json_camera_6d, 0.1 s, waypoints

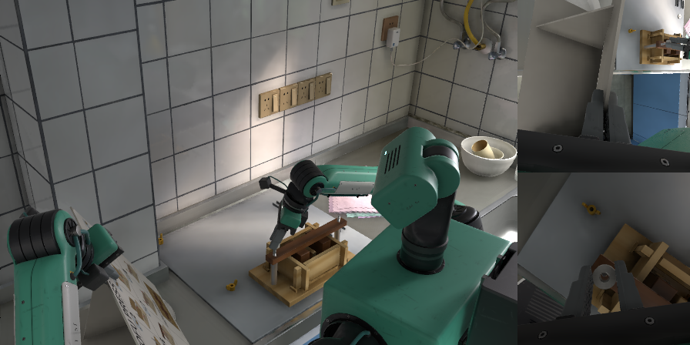R 40 180 1480, -38 79 48, 8 -49 87, 25. L -252 173 949, 18 40 90, 76 -63 13, 3. Base. Camera 1048, 1 -87 -49
{"right": {"position": [0.040, 0.180, 1.480], "rotation": [-0.920, -0.373, -0.122, 0.082, -0.487, 0.869], "gripper": 0.025}, "left": {"position": [-0.252, 0.173, 0.949], "rotation": [-0.620, -0.666, 0.415, 0.765, -0.632, 0.127], "gripper": 0.003}, "base": [0.000, 0.000, 0.000]}

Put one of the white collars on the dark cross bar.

{"right": {"position": [0.040, 0.186, 1.484], "rotation": [-0.921, -0.368, -0.127, 0.075, -0.487, 0.870], "gripper": 0.000}, "left": {"position": [-0.251, 0.172, 0.949], "rotation": [-0.617, -0.666, 0.420, 0.766, -0.631, 0.123], "gripper": 0.000}, "base": [0.000, 0.000, 0.000]}
